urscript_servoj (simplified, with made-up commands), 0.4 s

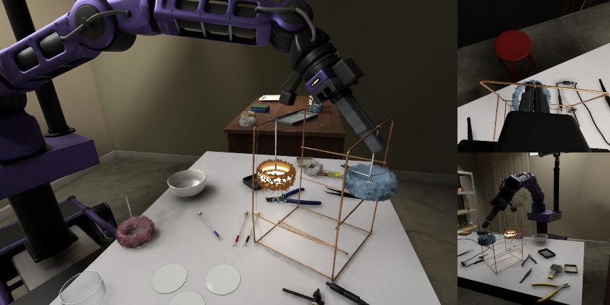R joints -30 65 -1 36 -32 48 54, 786 314 220, 67 -10 -74, -16 -99 -1, 1. Torso joints 80. Camera 835 -99 365, -60 71 -38, 78 62 -7
servoj([-0.5197, 1.1361, -0.0237, 0.6238, -0.5665, 0.8452, 0.9445])
rq_move(252)
set_torso([0.080])

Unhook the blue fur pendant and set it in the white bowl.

servoj([-0.5225, 1.1228, -0.0253, 0.6390, -0.5670, 0.8444, 0.9475])
rq_move(255)
